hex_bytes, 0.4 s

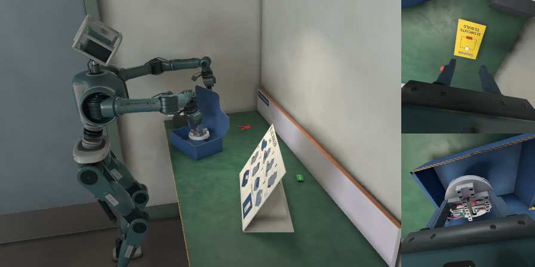R -68 823 1817, 15 99 8, -55 1 83, 81. L 16 740 2138, 9 100 2, -15 -1 99, 50. Base. Camera 944, -2 42 91, 100 6 0

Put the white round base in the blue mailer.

86D802AEE7FA7FE7E55548008008008008008008AC800800800
